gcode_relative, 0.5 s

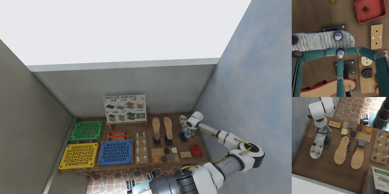R 381 -557 955, 0 0 -100, -64 77 0, 25, tips 0 -20 200, 16 9 200, -16 9 199. Base. Camera 49 -35 2033, 63 -18 -75, -28 -96 -1

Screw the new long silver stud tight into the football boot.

G91 G1 X0.1 Y0.1 Z-3.2 A0.0 B0.0 C40.9 S13.7
M100 (thumb) 0.0 5.9 0.0
M100 (index) -4.7 -2.8 0.1
M100 (middle) 3.8 -2.1 0.1
